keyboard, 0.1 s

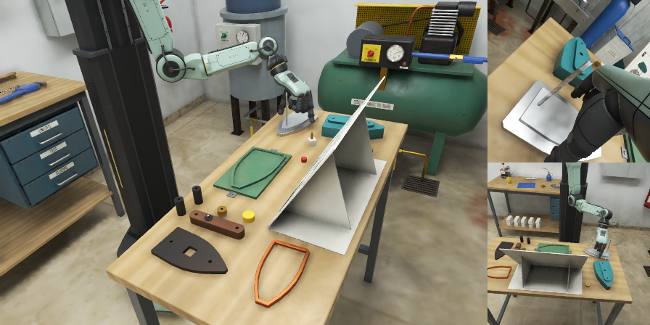R 156 575 1211, -5 100 -5, 79 1 -62, 80, tips 20 -12 148, 20 122 150, 8 52 90, -13 48 80. Base. Camera 1433, -4 54 84, 100 7 0

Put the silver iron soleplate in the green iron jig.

> f8
